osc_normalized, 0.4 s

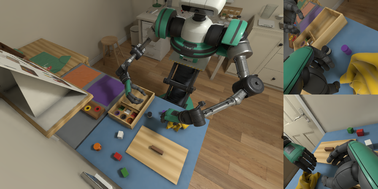R 531 -99 943, -17 90 -40, 98 18 -1, 32, tips 15 23 125, 21 70 125, 4 71 125, -12 71 122, -28 73 109. L 542 99 862, 0 -2 -100, 19 98 -2, 33, tips 15 -23 124, 21 -71 125, 4 -72 125, -12 -73 122, -28 -75 109. Base. Camera 919 162 1534, -53 -36 -77, -53 85 -3

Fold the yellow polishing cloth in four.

[0.022, 0.022, -0.001, 0.050, 0.009, 0.003, 0.30, 0.000, 0.000, 0.000, 0.000, 0.000, 0.000, 0.000, 0.000, 0.000, 0.000, 0.000, 0.000, 0.000, 0.000, 0.000, 0.001, 0.002, -0.038, 0.007, 0.000, -0.005, 0.26, 0.000, 0.006, 0.004, 0.000, -0.012, 0.000, 0.000, 0.000, 0.000, 0.000, 0.000, 0.000, 0.000, 0.000, 0.000, 0.000, 0.000, 0.000]
